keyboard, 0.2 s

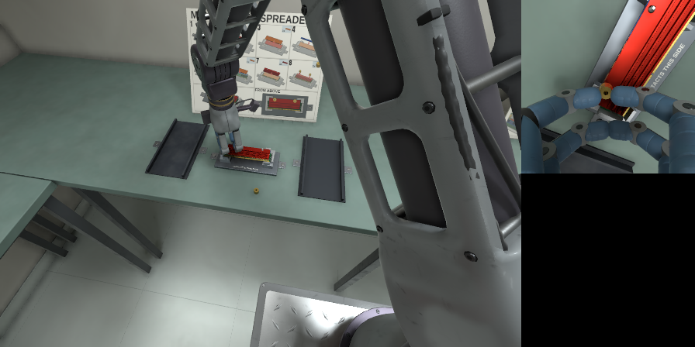R -90 506 461, 0 100 0, 34 -1 -94, 8, tips 18 -13 131, 18 10 132, -18 6 129, -18 -6 129. Camera 546, 0 81 59, 100 0 0

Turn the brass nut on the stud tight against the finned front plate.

> e1 x8
